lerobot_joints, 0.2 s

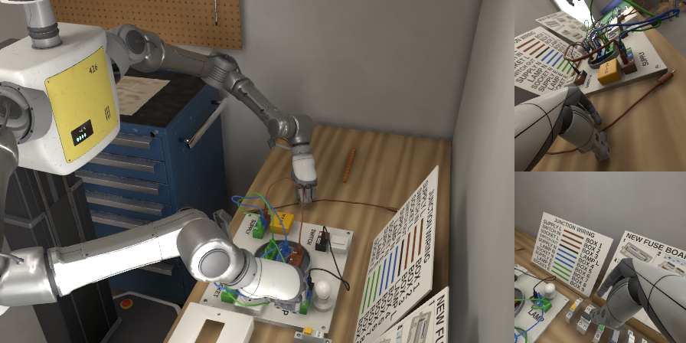R joints 53 67 -53 103 74 -48 43, 706 -265 241, -7 35 -93, 98 21 0, 14, tips 15 29 134, 16 72 136, 7 47 80, -11 43 71. L joints 23 60 -43 101 79 -46 -32, 569 333 -5, 0 0 -100, -52 86 0, 7, tips 17 -34 122, 18 -67 123, 7 -47 80, -11 -43 72. Torso joints 801. Base. Camera 912 -895 966, -30 77 -56, 94 35 -3
{"right_j1.pos": 52.9, "right_j2.pos": 66.5, "right_j3.pos": -52.7, "right_j4.pos": 103.3, "right_j5.pos": 74.1, "right_j6.pos": -48.0, "right_j7.pos": 42.6, "right_grip.pos": 13, "right_thumb_x.pos": 15.1, "right_thumb_y.pos": 29.2, "right_thumb_z.pos": 134.1, "right_index_x.pos": 16.3, "right_index_y.pos": 71.5, "right_index_z.pos": 135.5, "right_middle_x.pos": 6.8, "right_middle_y.pos": 47.2, "right_middle_z.pos": 79.9, "right_ring_x.pos": -11.0, "right_ring_y.pos": 43.2, "right_ring_z.pos": 71.0, "left_j1.pos": 23.0, "left_j2.pos": 60.1, "left_j3.pos": -42.6, "left_j4.pos": 100.7, "left_j5.pos": 79.2, "left_j6.pos": -45.6, "left_j7.pos": -31.8, "left_grip.pos": 6, "left_thumb_x.pos": 17.0, "left_thumb_y.pos": -34.2, "left_thumb_z.pos": 122.3, "left_index_x.pos": 18.2, "left_index_y.pos": -67.0, "left_index_z.pos": 123.4, "left_middle_x.pos": 6.8, "left_middle_y.pos": -47.1, "left_middle_z.pos": 80.4, "left_ring_x.pos": -10.6, "left_ring_y.pos": -43.1, "left_ring_z.pos": 71.5, "t1.pos": 800.5, "forward.pos": 0.0, "left.pos": 0.0, "turn_left.pos": 0.0}

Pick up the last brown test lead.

{"right_j1.pos": 52.9, "right_j2.pos": 66.5, "right_j3.pos": -52.7, "right_j4.pos": 103.2, "right_j5.pos": 74.1, "right_j6.pos": -48.0, "right_j7.pos": 42.6, "right_grip.pos": 13, "right_thumb_x.pos": 15.4, "right_thumb_y.pos": 29.3, "right_thumb_z.pos": 134.1, "right_index_x.pos": 16.1, "right_index_y.pos": 71.2, "right_index_z.pos": 135.4, "right_middle_x.pos": 6.6, "right_middle_y.pos": 47.2, "right_middle_z.pos": 80.3, "right_ring_x.pos": -11.0, "right_ring_y.pos": 43.2, "right_ring_z.pos": 71.1, "left_j1.pos": 22.8, "left_j2.pos": 59.6, "left_j3.pos": -42.8, "left_j4.pos": 100.0, "left_j5.pos": 78.9, "left_j6.pos": -45.2, "left_j7.pos": -32.4, "left_grip.pos": 6, "left_thumb_x.pos": 16.8, "left_thumb_y.pos": -34.0, "left_thumb_z.pos": 122.3, "left_index_x.pos": 17.5, "left_index_y.pos": -67.0, "left_index_z.pos": 123.8, "left_middle_x.pos": 6.7, "left_middle_y.pos": -47.1, "left_middle_z.pos": 81.0, "left_ring_x.pos": -10.6, "left_ring_y.pos": -42.9, "left_ring_z.pos": 71.0, "t1.pos": 800.6, "forward.pos": 0.0, "left.pos": 0.0, "turn_left.pos": 0.0}
